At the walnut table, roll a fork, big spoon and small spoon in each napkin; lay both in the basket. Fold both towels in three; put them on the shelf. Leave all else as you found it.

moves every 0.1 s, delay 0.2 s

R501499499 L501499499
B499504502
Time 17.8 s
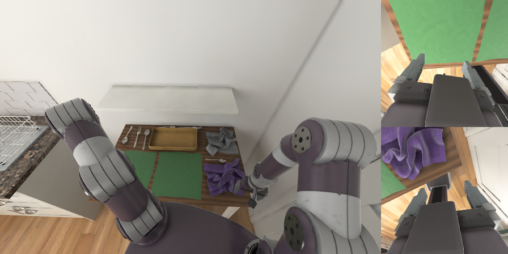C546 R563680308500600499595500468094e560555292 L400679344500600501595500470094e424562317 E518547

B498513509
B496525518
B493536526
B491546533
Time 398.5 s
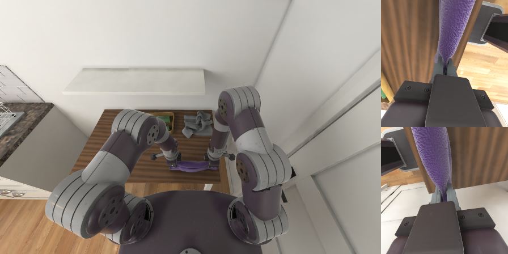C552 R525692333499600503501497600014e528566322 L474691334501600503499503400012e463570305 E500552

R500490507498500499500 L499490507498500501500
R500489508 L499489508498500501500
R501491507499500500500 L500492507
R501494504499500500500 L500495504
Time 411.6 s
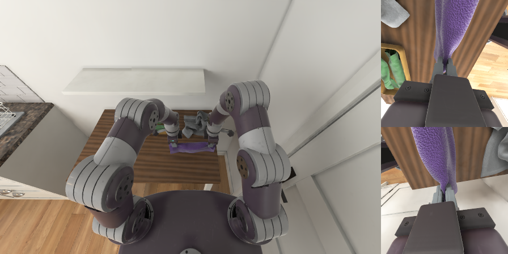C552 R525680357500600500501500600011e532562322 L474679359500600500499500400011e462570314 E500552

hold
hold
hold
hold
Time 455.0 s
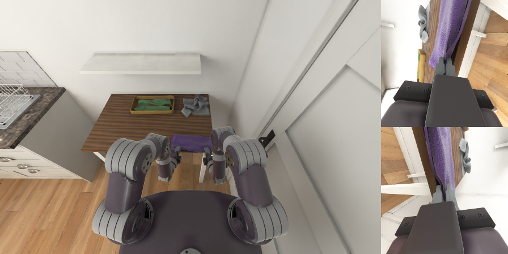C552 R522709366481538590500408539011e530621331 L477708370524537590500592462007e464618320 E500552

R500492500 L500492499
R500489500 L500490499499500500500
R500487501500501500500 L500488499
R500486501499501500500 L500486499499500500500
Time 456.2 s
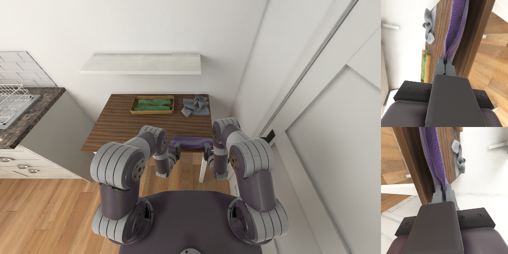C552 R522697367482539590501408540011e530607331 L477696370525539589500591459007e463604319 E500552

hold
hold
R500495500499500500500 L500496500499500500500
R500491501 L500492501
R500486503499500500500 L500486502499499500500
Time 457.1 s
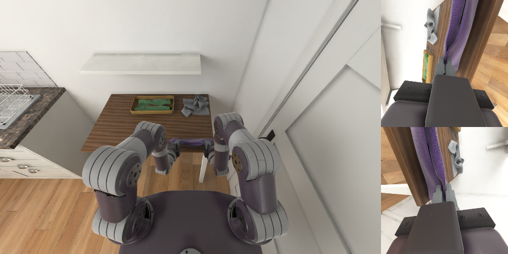C552 R522690369482542589501409542011e530600330 L477689372524542588500590457007e462598318 E500552

R500474506498500500500 L500474505498499500500
R501474505498501500500 L500474505
R500473505 L500474505498500500500
R500473504498500499500 L500474504498500500500
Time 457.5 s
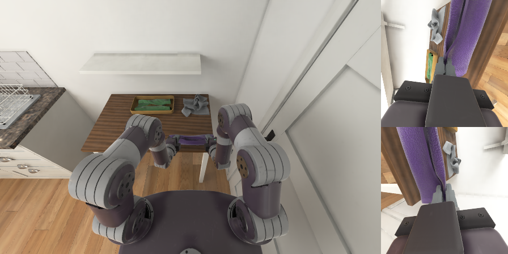C552 R522679372483545588500411545011e531586327 L477678374522544587500589455007e462586315 E500552

R500473503498500499500 L500474503498499501500
R500473503498500500500 L500474503498499501500
R500474503 L500474503498500500500
R500476502499500500500 L500476503498500500500
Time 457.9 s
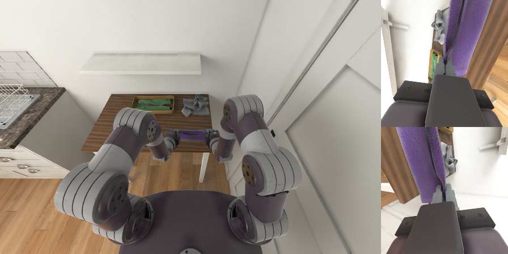C552 R522668374484547587500412548011e532573322 L477667376522547586500588452007e460575310 E500552

R500479501498501500500 L500479502
R500484501 L500484501499499500500
R500489501 L500489500
R500494500 L500494500499500500500
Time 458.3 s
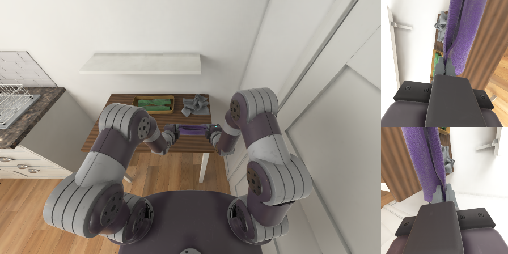C552 R522658375484549586501413550011e534562315 L477657377521549585500587450007e459566305 E500552

hold
hold
hold
hold
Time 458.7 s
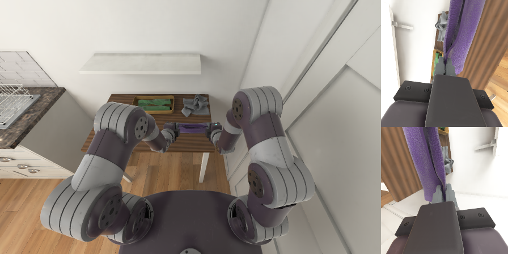C552 R522656376484549585501414550011e534560313 L477655378521549584500586449007e458563303 E500552

hold
hold
hold
hold
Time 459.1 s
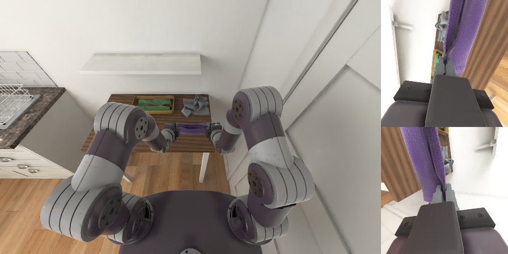C552 R522656376484549586501413550011e534560313 L477655378521549584500586450007e458563303 E500552

hold
Re500500503
R500496499 L500496499
R500491499e500491502 L500491499e500493499
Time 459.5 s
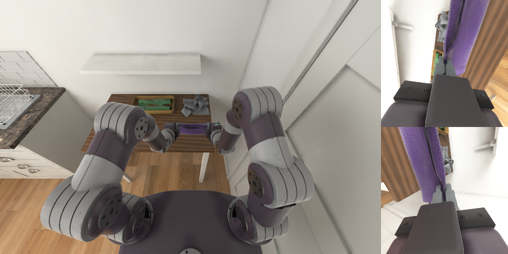C552 R522656376484549586501413550011e534560313 L477655378521549584500586450007e458563303 E500552

R500485499e500485502 L500485498e500486499
R500479499e500479502 L500479498e500480500
R500475499e500476499 L500475499e500477499
R500471499e501472496 L500471499e499474497
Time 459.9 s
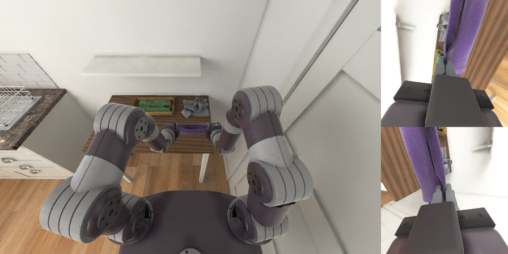C552 R522656376484549586501413550011e534561313 L477655378521549584500586450007e458565302 E500552

R500474499e501475498 L500474499e499476498
R500478499e500478500 L500478499e500479501
R500479499e500479501 L499479499e500480501
R500477499e500477499 L499477499e500478500
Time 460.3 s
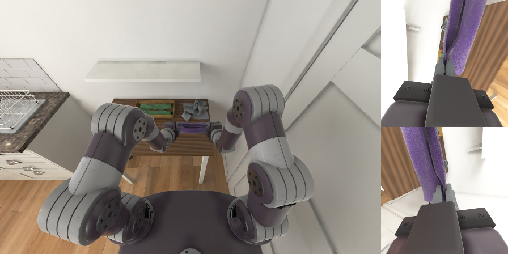C552 R522655376484550585501414550011e534560313 L477654378521549584500586450007e458564302 E500552

R500477498e500477499 L500477499e500478500
R500478498e500478500 L500478498e500479500
R500479499e500479501 L500479498e500480501
R500478499e500479501 L500479499e500480501
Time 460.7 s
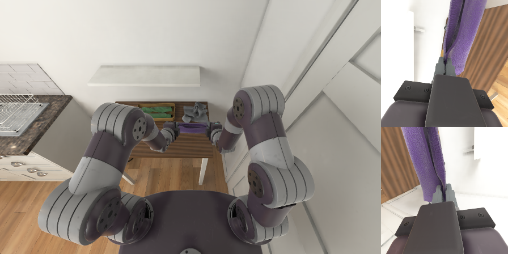C552 R522655375484549585501414550011e534560312 L477654378521549584500586450007e458563301 E500552

R500478499e500479501 L500479499e500479501
R500477499e500478500 L500477499e500478500
R500478499e500478500 L500477499e500478500
R500480499e500480502 L500480498e501481502
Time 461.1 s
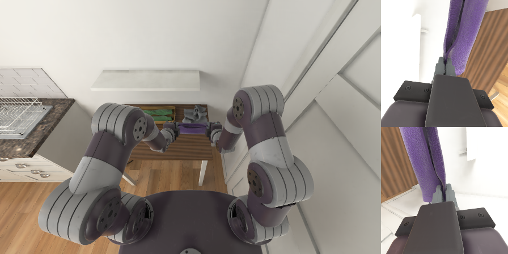C552 R522655376484549585501413550011e534560312 L477654378521549584500586450007e458564302 E500552

R500485499e500485505 L500485498e501484504
R500491499e500491504 L500492499e501491504
hold
hold
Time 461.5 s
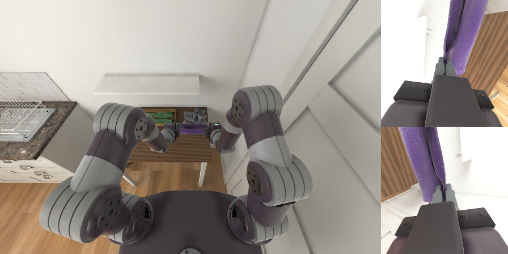C552 R522656376484549585501413550011e534560313 L477655378521549584500586450007e458564303 E500552

hold
R500498498
hold
B500501500
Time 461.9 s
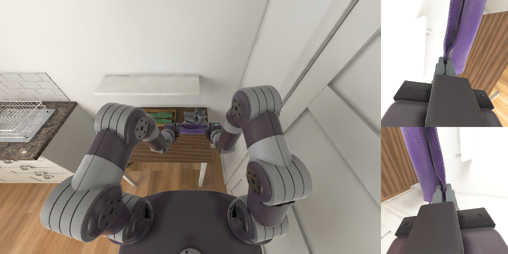C552 R522656376484549585501413550011e534560313 L477656378521549584500586450007e458564303 E500552

B502505500
R500499499 B506511500
B509519500
B512526500
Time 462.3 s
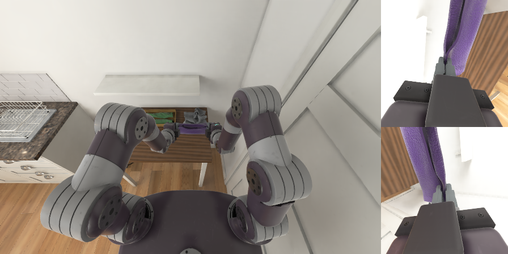C552 R522656376484549586501413550011e533560314 L477655378521549584500586450007e458564303 E500552

B515532500
B519538500
B522545500
B523549500
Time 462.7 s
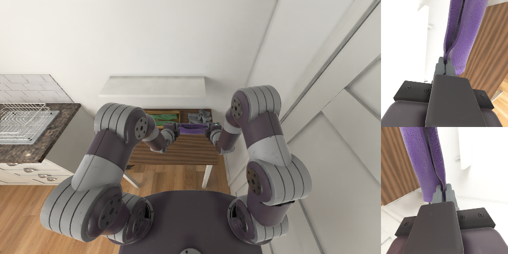C552 R522656376484549586501413550011e535560313 L476655378521549584500586450007e459564302 E500552

B525553500
B527557500
B529560500
B530562501
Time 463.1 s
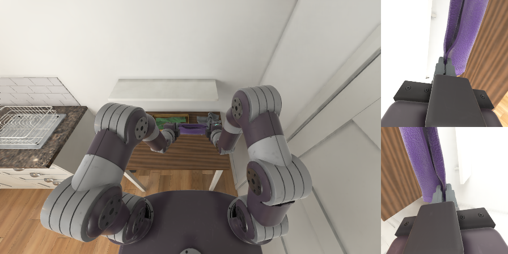C552 R522656376484549586501413550011e536560312 L477655378521549584500586450007e461564302 E500552

B530563501
B530564500
B530564500
B530562500
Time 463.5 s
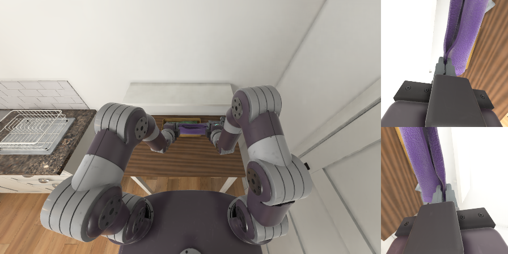C552 R522657376484549585501413550011e538560312 L477656378521549584500586450007e462564301 E500552

B529559500
B527557500
B525553500
B523549500
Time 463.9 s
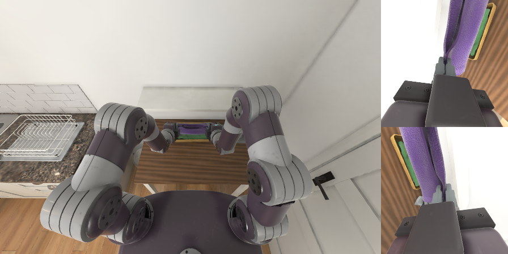C552 R523656375484549585501413550011e534560313 L477656378521549584500586450007e459563302 E500552

B521544500
B519538500
B516532500
B512526500
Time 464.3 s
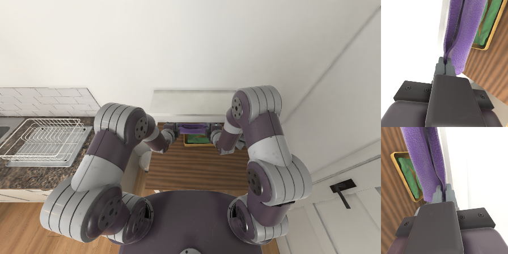C552 R523656375484549585500413550011e537560312 L477656377521549584500586450007e461563301 E500552

B509519500
B505511500
hold
hold
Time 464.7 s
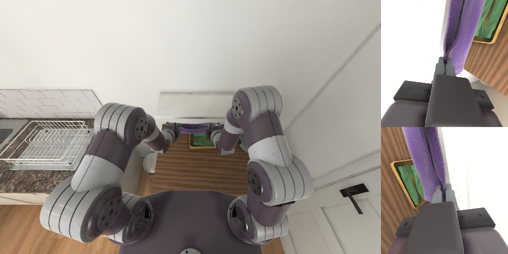C552 R523656375484549585501413550011e536560312 L478656377521549584500586450007e460563301 E500552

hold
hold
hold
hold
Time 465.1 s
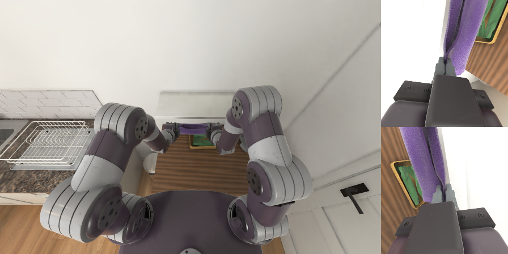C552 R522656376484549586501413550011e533560314 L477655378521549584500586450007e457563303 E500552

hold
hold
hold
hold
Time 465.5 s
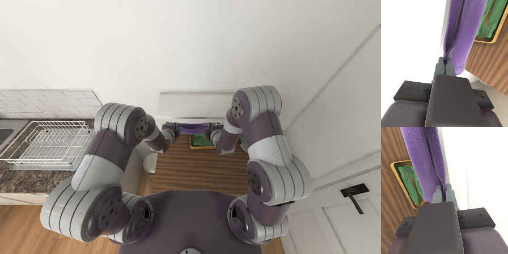C552 R523656376484549585501413550011e534560313 L477656378521549584500586450007e459564302 E500552

hold
hold
R500494500 L499494500
R500488500 L500488500
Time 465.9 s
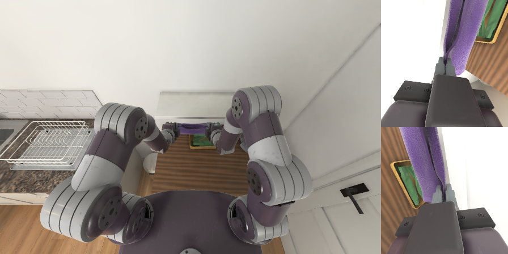C552 R522656376484549586501413550011e534560314 L477655378521549584500586450007e458563303 E500552

R500481500 L500481500
R500475500 L500474501
R501470503 L500470503
R501469506 L500467507
